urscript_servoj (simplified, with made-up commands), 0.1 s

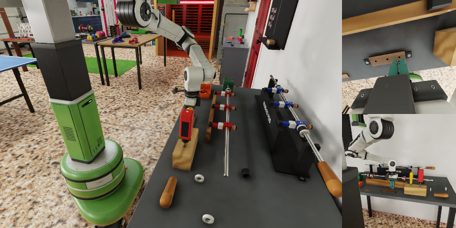R joints -72 72 125 124 -54 -73 -63, 575 30 871, 0 0 -100, 0 -100 0, 8. Torso joints 544. Base. Camera 693 -782 1366, -23 83 -50, 96 26 0
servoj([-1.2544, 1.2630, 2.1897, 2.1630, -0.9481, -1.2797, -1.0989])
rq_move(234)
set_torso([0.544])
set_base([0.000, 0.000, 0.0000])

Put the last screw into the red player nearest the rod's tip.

servoj([-1.2376, 1.3080, 2.1167, 2.2143, -1.0210, -1.3263, -1.1170])
rq_move(241)
set_base([0.000, 0.000, 0.0002])
